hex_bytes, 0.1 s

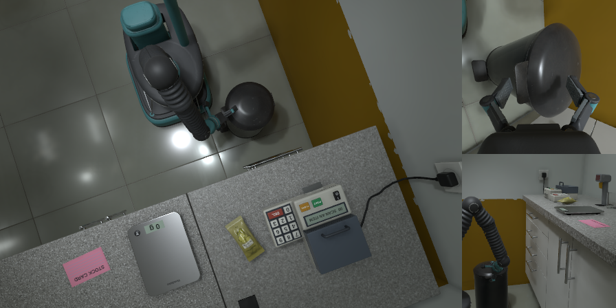R 3 1362 287, 53 66 53, 67 -71 21, 96. Camera 1733, 1 100 5, 100 -1 0

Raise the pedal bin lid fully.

80F8557E6800800800000
